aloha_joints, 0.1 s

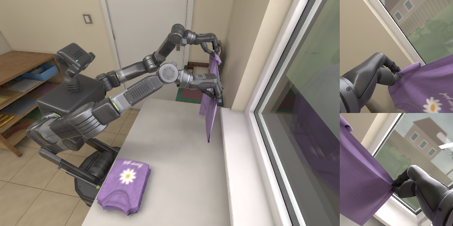R joints 130 3 -91 45 -105 46 -146, 758 46 394, 53 18 -83, 78 27 56, 0, tips 15 38 125, 21 49 125, 5 50 126, -12 46 122, -27 49 110. L joints 118 36 -54 66 37 -72 30, 729 343 455, 62 14 -77, -75 -17 -64, 0, tips 17 -38 124, 22 -51 126, 7 -48 124, -12 -47 122, -28 -49 109. Torso joints 150. Base. Camera 726 -498 749, -21 72 -66, 96 28 1
[2.064, 0.627, -0.940, 1.151, 0.650, -1.254, 0.531, 0.00, 0.017, -0.038, 0.124, 0.022, -0.051, 0.126, 0.007, -0.048, 0.124, -0.012, -0.047, 0.122, -0.028, -0.049, 0.109, 2.274, 0.051, -1.583, 0.779, -1.838, 0.811, -2.540, 0.00, 0.015, 0.038, 0.125, 0.021, 0.049, 0.125, 0.005, 0.050, 0.126, -0.012, 0.046, 0.122, -0.027, 0.049, 0.110, 0.150, 0.000, 0.000, 0.000]

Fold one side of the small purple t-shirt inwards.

[2.067, 0.617, -0.946, 1.145, 0.621, -1.254, 0.556, 0.00, 0.022, -0.081, 0.098, 0.018, -0.024, 0.112, 0.005, -0.037, 0.118, -0.012, -0.047, 0.122, -0.028, -0.049, 0.109, 2.256, 0.021, -1.553, 0.692, -1.791, 0.785, -2.642, 0.00, 0.022, 0.084, 0.097, 0.018, 0.023, 0.110, 0.005, 0.035, 0.118, -0.012, 0.046, 0.122, -0.027, 0.049, 0.110, 0.150, 0.000, 0.000, 0.000]
